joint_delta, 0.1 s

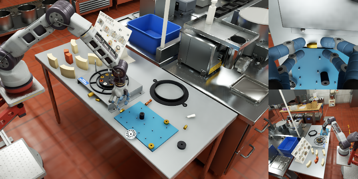R joints 51 48 93 0 40 -56, 659 -472 51, 0 1 -100, 100 8 0, 25, tips 18 -21 131, 18 21 130, -18 27 147, -18 -28 147. Torso joints 432. Base. Camera 25 -1243 1012, 53 55 -65, 74 -68 3

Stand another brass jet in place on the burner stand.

R488514483454522537500t500500500i500500500m500500500r500501500
